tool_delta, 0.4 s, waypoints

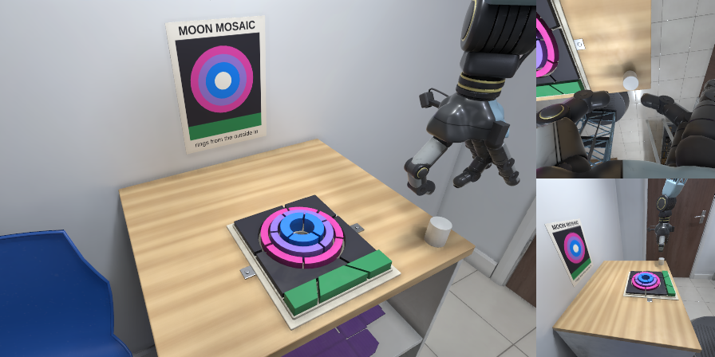R 318 343 491, 0 100 0, 95 0 30, 48, tips 0 -37 158, 30 125 157, 0 34 160, -30 124 157. Base. Camera 470, 0 55 84, 100 1 0

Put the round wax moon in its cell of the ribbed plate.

R487514562499500500501t500500500i500501500m500501500r500501500
